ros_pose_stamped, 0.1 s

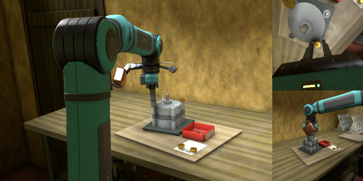R 677 179 124, 0 0 -100, -87 -50 0, 29. Camera -375 -445 509, 80 54 -26, 54 -84 -7
pose: {position: {x: 0.6766, y: 0.1789, z: 0.1244}, orientation: {x: -0.865, y: 0.501, z: -0.001, w: 0.001}}
gripper: {position: 0.0294}

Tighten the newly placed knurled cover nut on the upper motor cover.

pose: {position: {x: 0.6764, y: 0.1796, z: 0.1242}, orientation: {x: -0.978, y: 0.209, z: 0.000, w: 0.001}}
